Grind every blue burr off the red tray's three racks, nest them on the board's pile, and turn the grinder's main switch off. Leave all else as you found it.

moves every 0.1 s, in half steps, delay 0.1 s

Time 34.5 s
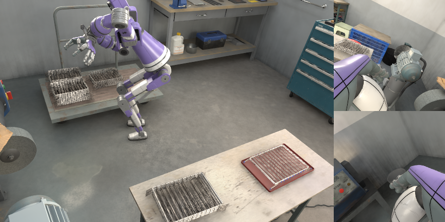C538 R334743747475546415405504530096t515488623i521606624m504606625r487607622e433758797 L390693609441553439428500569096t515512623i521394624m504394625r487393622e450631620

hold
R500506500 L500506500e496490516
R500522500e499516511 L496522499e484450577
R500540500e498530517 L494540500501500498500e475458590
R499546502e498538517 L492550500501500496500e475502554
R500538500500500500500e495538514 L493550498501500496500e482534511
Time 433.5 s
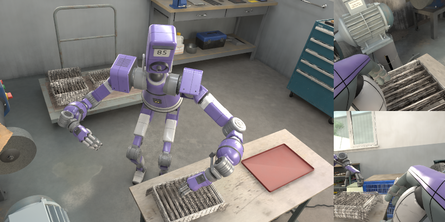C538 R439751492578561491526454415036t515521624i521572626m504572625r488573622e409751585 L556766442489597523591500541087t514504625i521402626m504402625r488402622e612722505

hold
hold
hold
hold
hold
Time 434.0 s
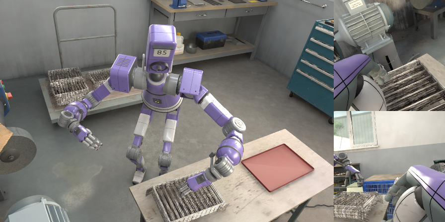C538 R439751492578561491526454415036t515521624i521572626m504572625r488573622e409751585 L556766442489597523591500541087t514504625i521402626m504402625r488402622e612722505

hold
hold
hold
hold
hold
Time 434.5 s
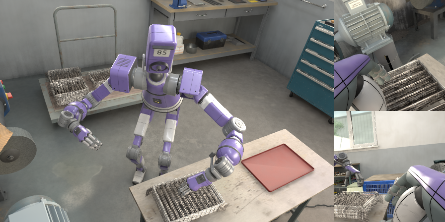C538 R439751492578561491526454415036t515521624i521572626m504572625r488573622e409751585 L556766442489597523591500541087t514504625i521402626m504402625r488402622e612722505

hold
hold
hold
hold
hold
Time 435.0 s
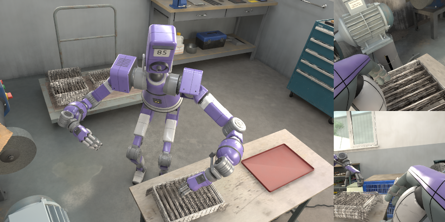C538 R439751492578561491526454415036t515521624i521572626m504572625r488573622e409751585 L556766442489597523591500541087t514504625i521402626m504402625r488402622e612722505

hold
hold
hold
hold
hold
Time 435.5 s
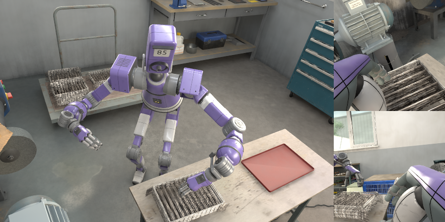C538 R439751492578561491526454415036t515521624i521572626m504572625r488573622e409751585 L556766442489597523591500541087t514504625i521402626m504402625r488402622e612722505

hold
hold
hold
hold
hold
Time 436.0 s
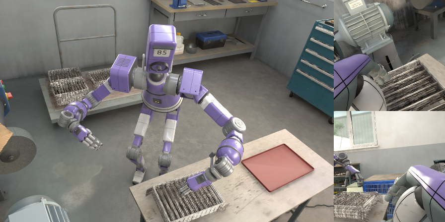C538 R439751492578561491526454415036t515521624i521572626m504572625r488573622e409751585 L556766442489597523591500541087t514504625i521402626m504402625r488402622e612722505

hold
hold
hold
hold
hold
